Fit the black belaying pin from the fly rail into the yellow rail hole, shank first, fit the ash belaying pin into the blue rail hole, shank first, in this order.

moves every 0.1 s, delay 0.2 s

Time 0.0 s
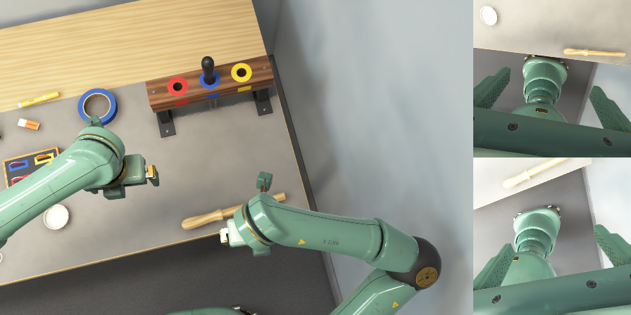C575 R507747278500600499599500512110e573716263 L441739302500600499599500513110e385699260

hold
L500499499 B501501496
B503505487
L500500500 B506510475
R499499499 B509515462
B512519451
B514523440
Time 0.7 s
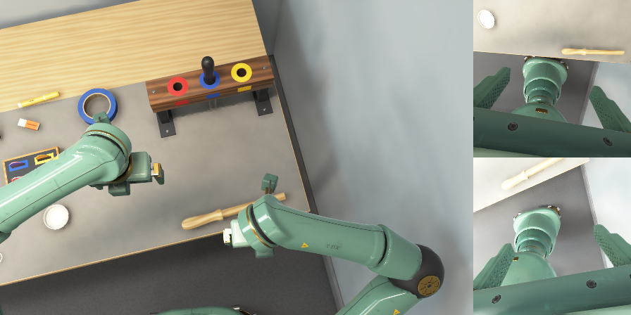C575 R510747277500600499600500506110e574716257 L445739305500600499600500506110e386699267

B516525432
B518527426
B520529423
B520530421
B520530421
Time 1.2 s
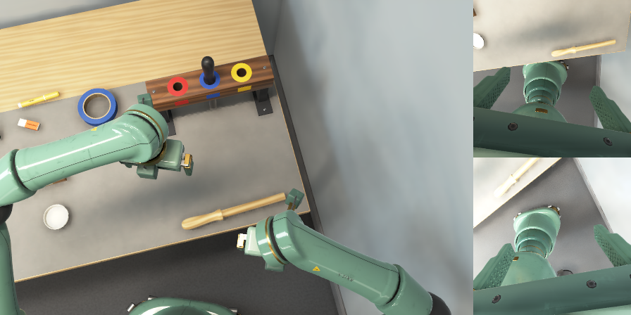C575 R517747270500600500598500481110e575716235 L462739313499600499598500482110e395699291

B519528425
B517526431
B515523438
B513520447
B510516459
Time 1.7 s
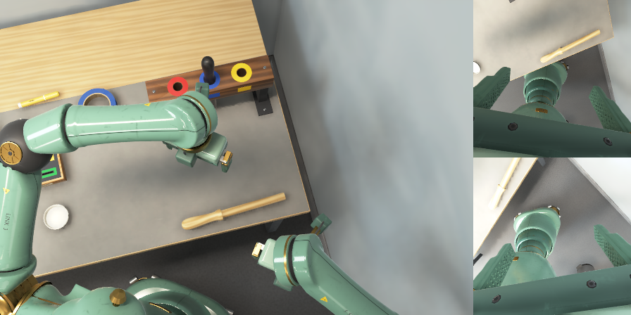C575 R522747261499600500590500456110e569716213 L481739318499600499590500456110e410699314

B507512471
B504506484
hold
hold
hold
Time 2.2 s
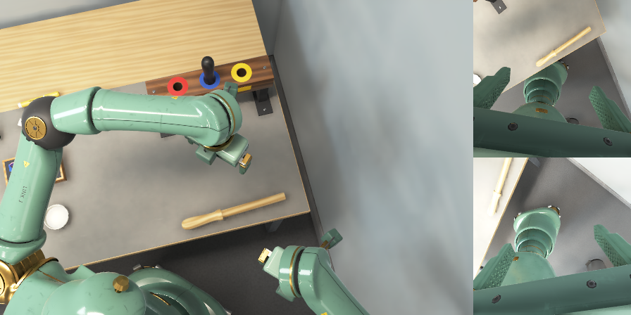C575 R524747258499600500585500448110e566716205 L487739318499600499586500448110e417699321

hold
L496504507503501498462
L492510515506503496500
L487516525510505493500
L483519533512506491500
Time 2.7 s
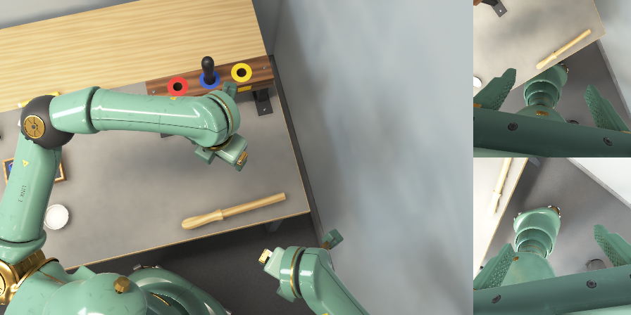C575 R524747258499600500585500448110e566716205 L486741320501600502585500447080e416699322

L481521537514507490500
L481523538514507490500
L481523537514507489500
L481522537514507488500
L481521537514506488500
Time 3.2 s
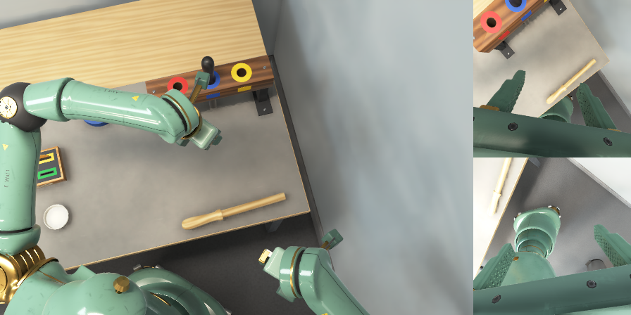C575 R524747258499600500585500448110e566716205 L476753340521594526577500437072e394714334

L481522538514506488500
L481522537513507487500
L481521536512507487500
L482520535512507487500
L483518533511506488500
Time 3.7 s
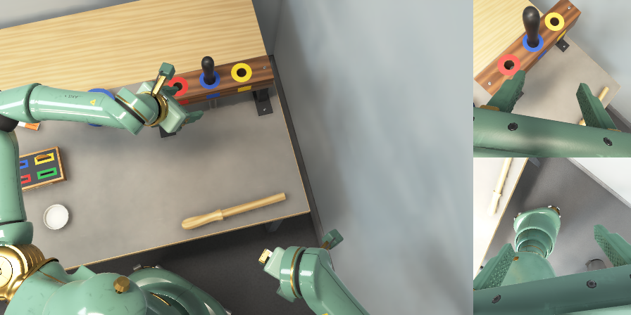C575 R524747258499600500585500448110e566716205 L466765359545579542569499427072e371735337

L486514526509505490500
L490510518507503493500
L495505509504502496500
hold
hold
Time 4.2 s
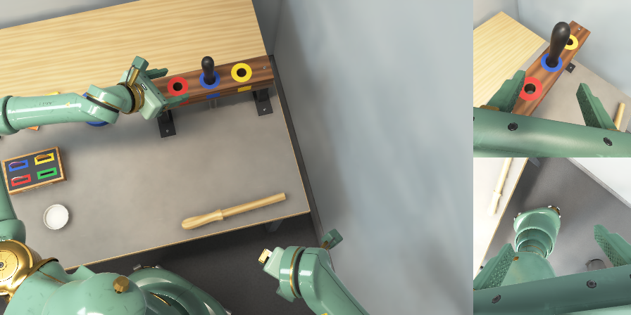C575 R524747258499600500585500448110e566716205 L460772371559565548563501422072e357746332

hold
hold
hold
L501499499
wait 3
L507501505
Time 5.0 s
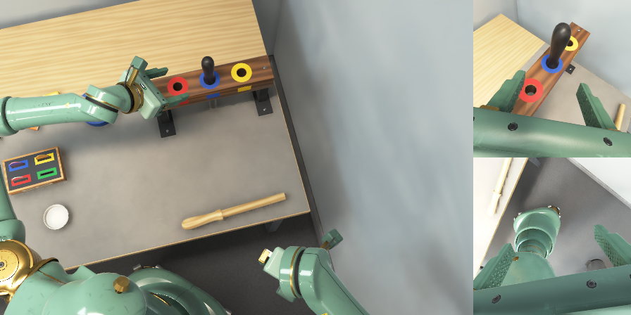C575 R524747258499600500585500448110e566716205 L460772371560564548563500422072e357746332

L516503511
L522505515
L524505516
L522504515
L520504514500500499500
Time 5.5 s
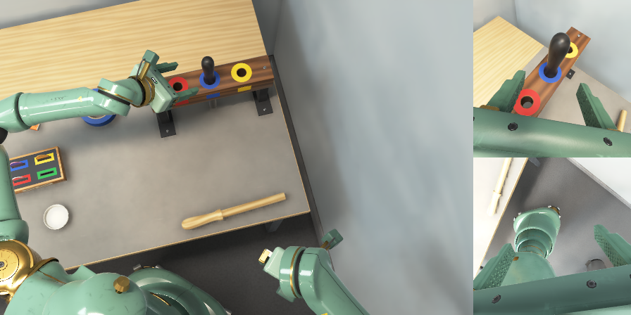C575 R524747258500600500585500448110e566716205 L468774377559565548563500422072e365747335

L518504514
L518503513
L517502512
L514501511
L508500507
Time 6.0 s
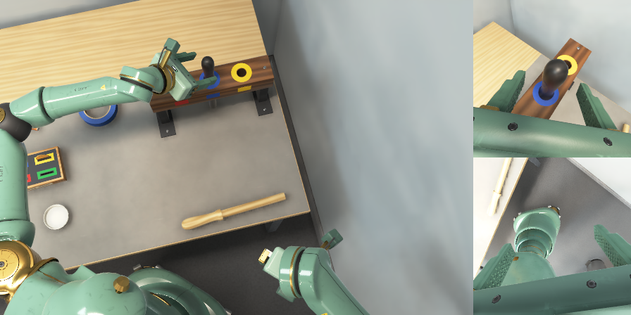C575 R524747258500600500585500448110e566716205 L478776384560564548562500422072e376749338

hold
hold
hold
L500500499500500500460
L500500499500500500460
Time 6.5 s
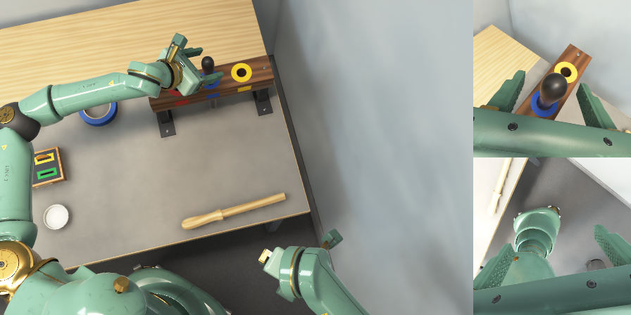C575 R524747258500600500585500448110e566716205 L480776386560564548563500422072e379749338

L500500499500500500460
L500499500500500500460
L500499500500500500468
hold
L499498499
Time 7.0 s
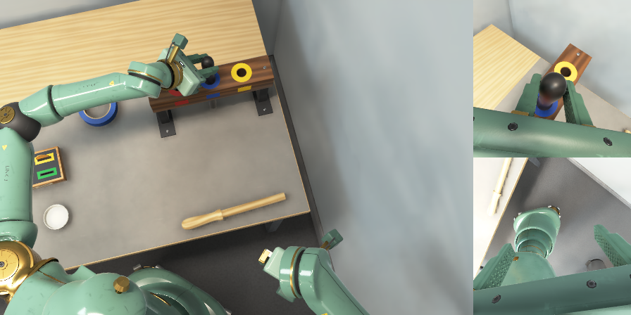C575 R524747258499600500585500448110e566716205 L481776386560564548563500422030e379749338

L499489499
L499476499
L500461499
L500451499
L499445499
L499444499
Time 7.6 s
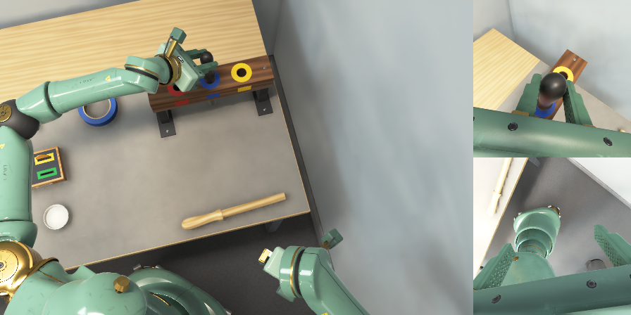C575 R524747258500600500585500448110e566716205 L481765386560564548563500422030e380743339

L500443499
L500443499
L499446499
L501452500
L509464502
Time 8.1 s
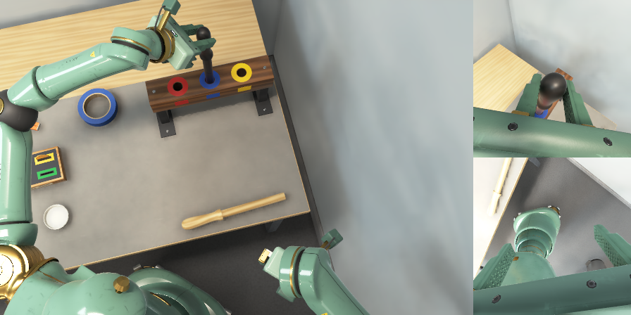C575 R524747258500600500585500448110e566716205 L480736386560564548562500422030e386728338

L519476504
L527488506
L532495506
L533500507
L530502507
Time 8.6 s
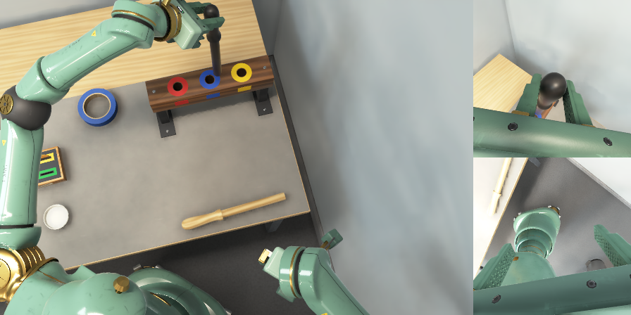C575 R524747258500600500585500448110e566716205 L489722388560565547562500422030e400721336

L522508505
L513513503
L505511501e502502501
hold
hold
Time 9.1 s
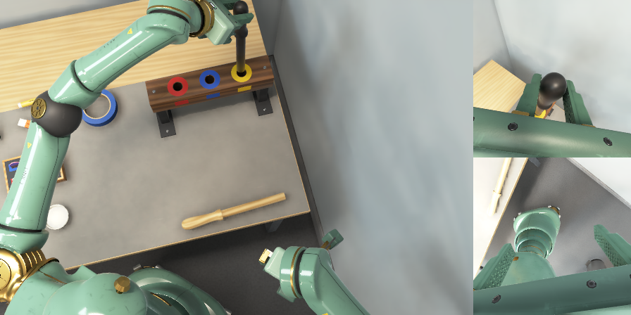C575 R524747258500600500585500448110e566716205 L501726391560564548563500422030e410721334

hold
L500503500
L501507500499500501500
L501508500
L500507499
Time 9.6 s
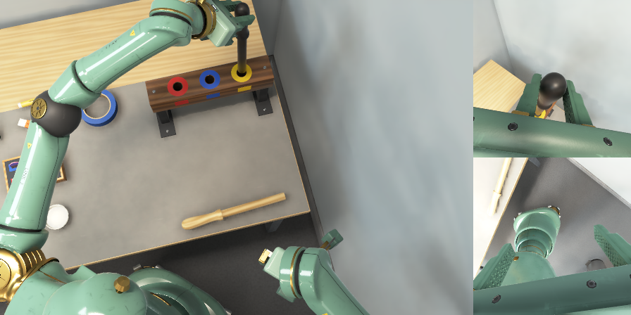C575 R524747258499600500585500448110e566717205 L501727391560564548563500422030e410722334

L499509499
L499511500
L500517500
L500524500
L500533500
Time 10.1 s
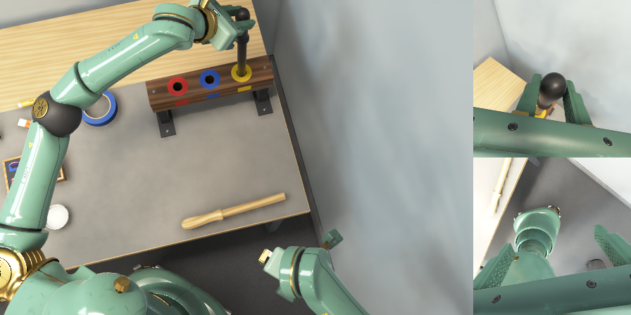C575 R524747258499600500585500448110e566716205 L501733391559565548563500422030e409725335

L499541500
L499546500
L500546500
L500547499
L500545499e493521501
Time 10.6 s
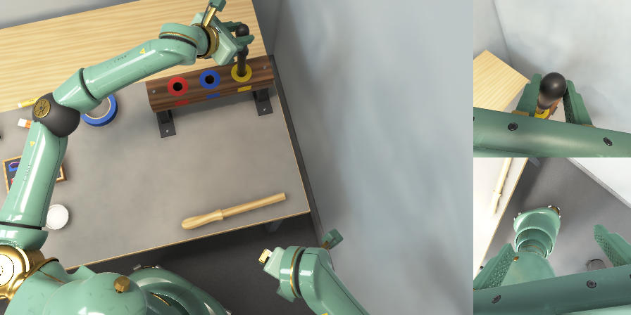C575 R524747258499600500585500448110e566717205 L501753391559565547563500422030e404737338

L499539499e494518500
L499531499e497514500
L499523500
L500516500
L500507500
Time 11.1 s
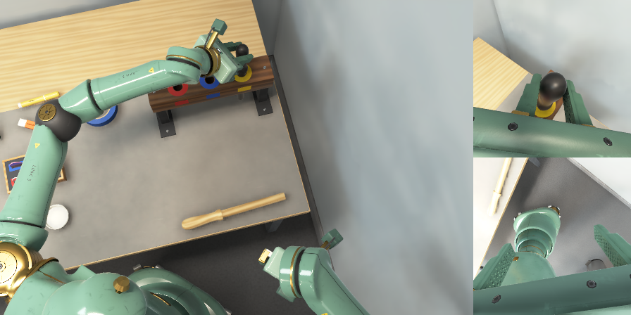C575 R524747258499600500585500448110e566716205 L501774391559565547563500422030e402746338

L499502499
hold
hold
L500501500500499500540
L500501500500499500540
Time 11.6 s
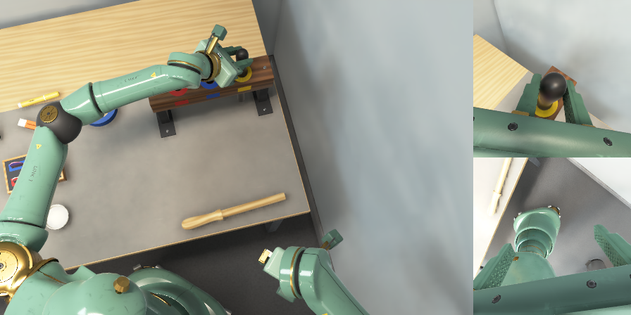C575 R524747258499600500585500448110e566716205 L501776391560565548563500422030e402747338

L500500500500500501529
L500499499
L499498498
L495491496
L490482492
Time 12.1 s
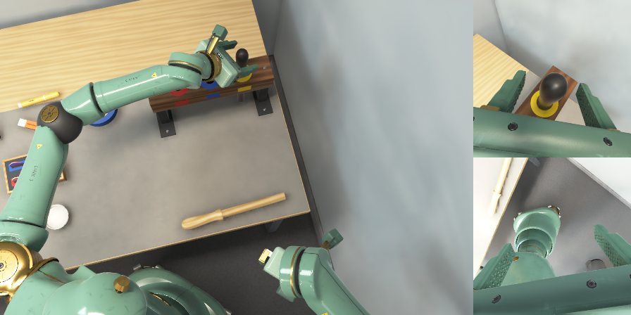C575 R524747258499600500585500448110e566716205 L501777391559565548563500422071e402747338

L485475484500501500500
L481475475499502500500
L481491465499503501500
L484511458498505502500
L488525455498506503500
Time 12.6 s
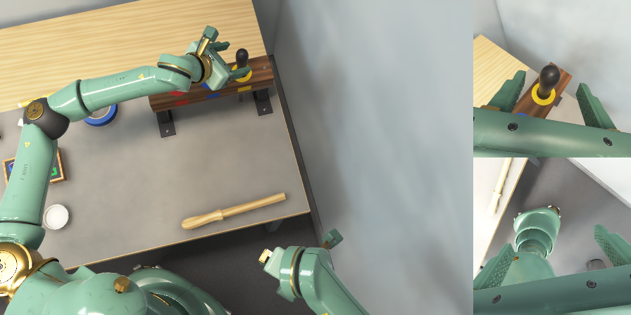C575 R524747258499600500585500448110e566716205 L496768385559565547562500422071e395744339

L489530454498506503500e482509499
L489531453498506502500
L488531453498506502500
L488531453498506503500
L489531454498506503500
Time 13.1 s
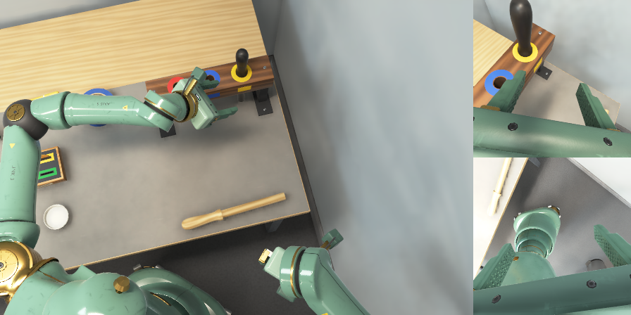C575 R524747258499600500585500448110e566716205 L488780359561568539554500416071e382749338

L489532454498506503500
L489532455498506503500
L489533456498506503500
L489534456499506503500
L489534457499506502500e500519495
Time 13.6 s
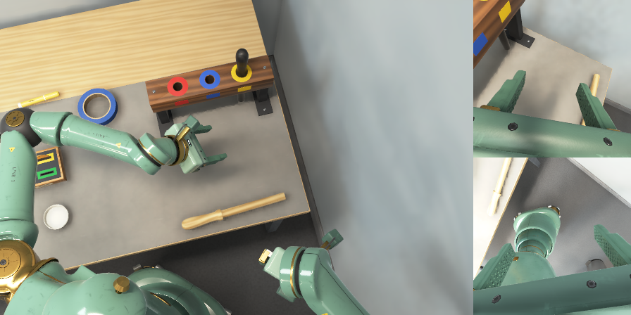C575 R524747258499600500585500448110e566716205 L483795338562572532546500411071e379756337

L490535458499506502500
L490537459499505503500
L490538460499505503500
L490537463499505502500
L491534467499504502500
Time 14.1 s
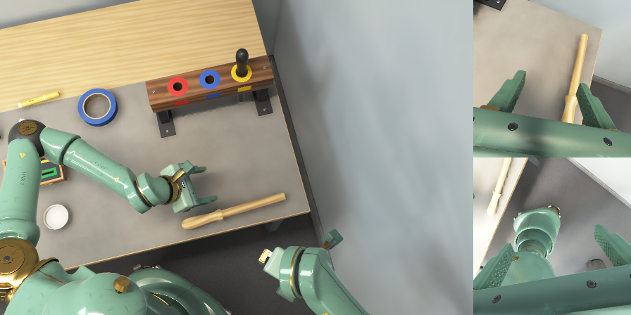C575 R524747258499600500585500448110e566716205 L478815313561576523535500406071e380771333

L493527473499503501500
L495520481499503501500
L497510491
L499503497
hold
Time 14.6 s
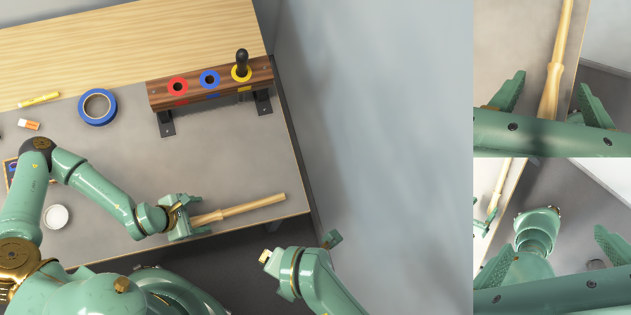C575 R524747258499600500585500448110e566716205 L474829300560577519530500404071e380780328

hold
L505506501e506500500
L509512502e509502499
L512515503
L512515503
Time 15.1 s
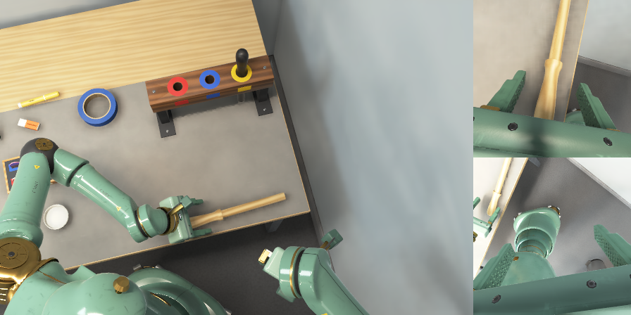C575 R524747258500600500585500448110e566716205 L476833300560578518529500404071e382781328

L513516503
L513516503
L511515503
L509512502
L506507501
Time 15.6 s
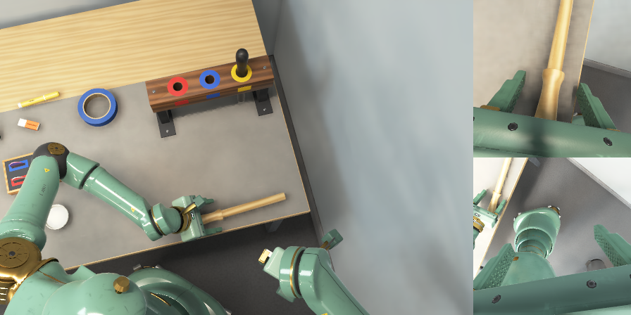C575 R524747258500600500585500448110e566716205 L482841301560578518529500404071e387784326

L502502500
hold
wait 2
L500500500500500500460
L500500500500500500460
L500500500500500500460
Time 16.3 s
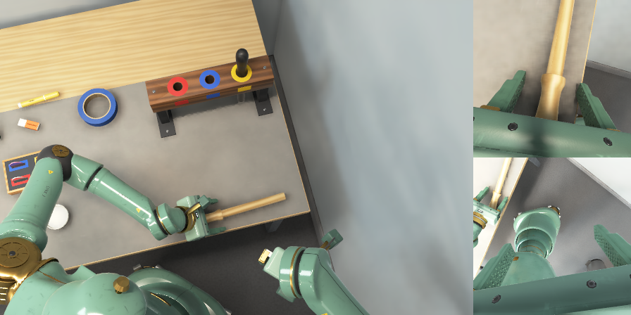C575 R524747258499600500585500448110e566716205 L484843302560578518529500404071e388785325

L500499500500500500462
hold
hold
L499498499
L499488499
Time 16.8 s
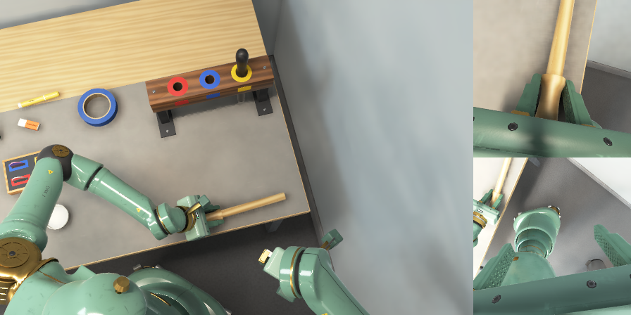C575 R524747258499600500585500448110e566716205 L484843302560578518529500404031e388785325

L500477500500501501500e502487509
L500467504500505503500e504474516
L499462507499510505500
L499466509499514507500
L499473511499517509500
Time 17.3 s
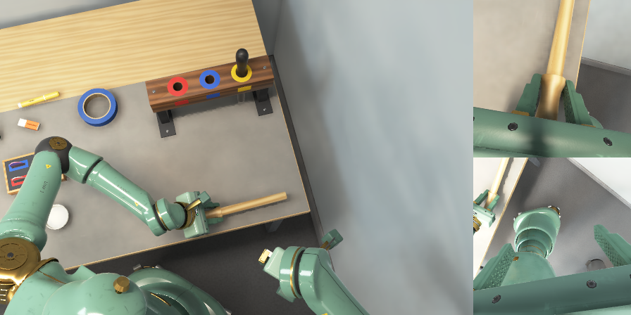C575 R524747258499600500585500448110e566716205 L484833303559580515524500403031e389780328

L499477513499518510500
L498477513500517509500
L498477513501517509500
L498477513501517509500
L498477513501517509500
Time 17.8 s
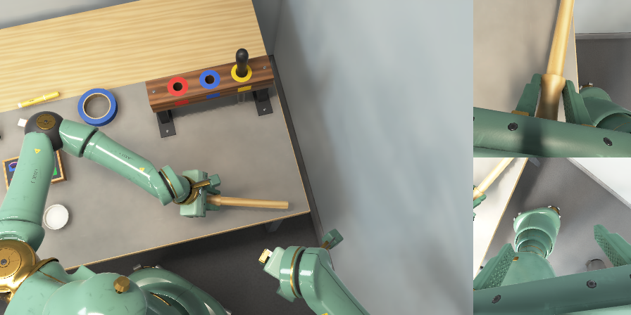C575 R524747258500600500585500448110e566716205 L483820309547588498494500400031e391760337

L498477514502517509500
L498477514503517509500
L498477514504517509500
L498477514505517509500
L498477515505517508500
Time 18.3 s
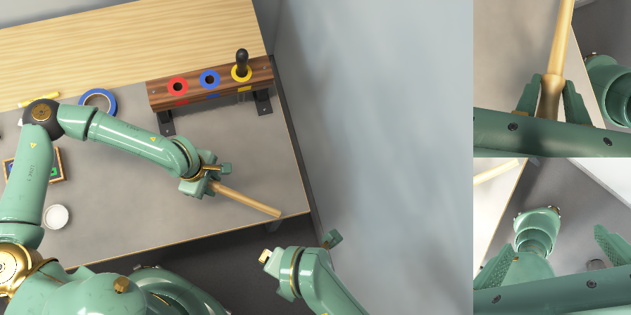C575 R524747258500600500585500448110e566716205 L482807317528595488460500408031e396744339

L497478515505517508500
L497478515506517508500
L498477515506517507500
L499476516506517507500
L499477516507517506500
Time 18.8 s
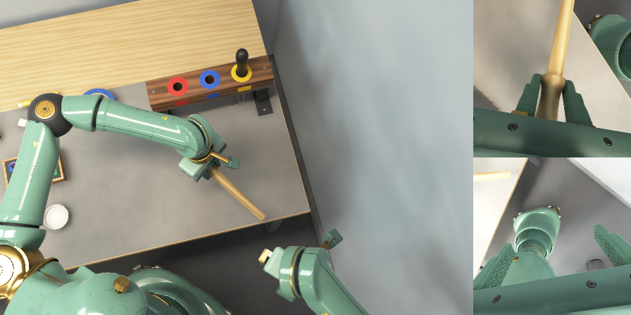C575 R524747258500600500585500448110e566716205 L480795325510599491433500425031e403734338

L498477516508517506500
L498477516508517505500
L499477516508517505500
L499477517509517505500
L500476517509517504500
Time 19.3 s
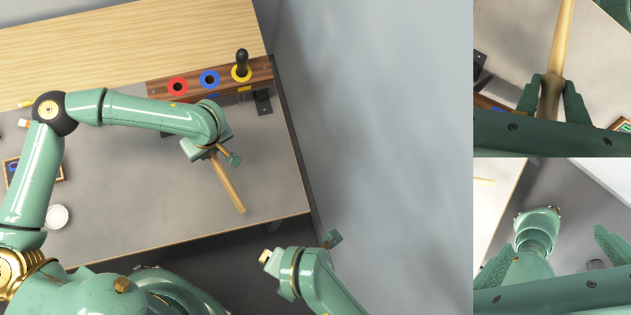C575 R524747258500600500585500448110e566716205 L480783334498600502413500450031e408726335

L500476517509516503500
L499477517509517503500
L500477517510517502500
L501476517510517501500
L501476517510517501500
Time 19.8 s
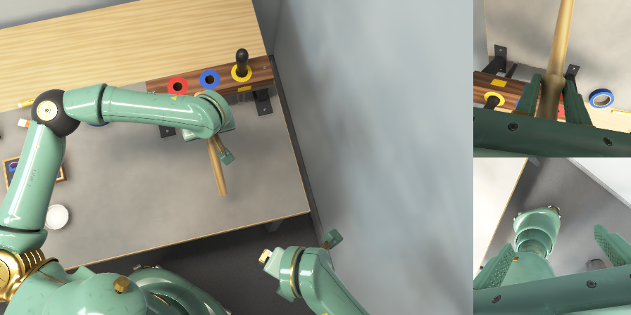C575 R524747258499600500585500448110e566716205 L480771343496598520402500479031e410721334

L500476516509517501500
L501476516509517500500
L502475517509517499500
L501476517510517498500
L501476516510517498500
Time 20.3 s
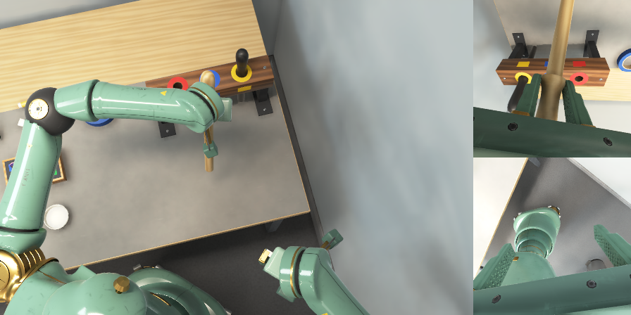C575 R524747258499600500585500448110e566716205 L481759352504593536401500511031e407719334

L502476516509517498500
L503475516509517497500
L503476515509517496500
L502478515508517496500
L501481516508516495500
